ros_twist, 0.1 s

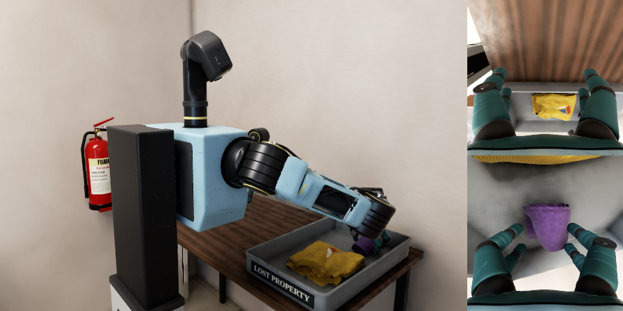R 654 -193 46, 42 18 -89, 6 97 23, 66, tips 19 -41 131, 19 41 131, -19 40 131, -19 -41 131. L 413 127 192, 0 -4 -100, 100 1 0, 112, tips 18 66 131, 19 -66 131, -19 -66 131, -19 66 131. Base. Camera -401 -703 562, 63 76 -18, 77 -64 0

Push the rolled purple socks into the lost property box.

right_twist: {linear: {x: 0.003, y: -0.032, z: 0.009}, angular: {x: -0.21, y: 0.01, z: 0.00}}
right_gripper: {position: 0.065}
right_thumb: {thumb_x: 0.000, thumb_y: 0.000, thumb_z: 0.000}
right_index: {index_x: 0.000, index_y: 0.000, index_z: 0.000}
right_middle: {middle_x: 0.000, middle_y: 0.000, middle_z: 0.000}
right_ring: {ring_x: 0.000, ring_y: 0.000, ring_z: 0.000}
left_twist: {linear: {x: 0.000, y: 0.000, z: 0.000}, angular: {x: 0.00, y: 0.00, z: 0.00}}
left_gripper: {position: 0.112}
left_thumb: {thumb_x: 0.000, thumb_y: 0.000, thumb_z: 0.000}
left_index: {index_x: 0.000, index_y: 0.000, index_z: 0.000}
left_middle: {middle_x: 0.000, middle_y: 0.000, middle_z: 0.000}
left_ring: {ring_x: 0.000, ring_y: 0.000, ring_z: 0.000}
cmd_vel: {linear: {x: 0.000, y: 0.000}, angular: {z: 0.00}}
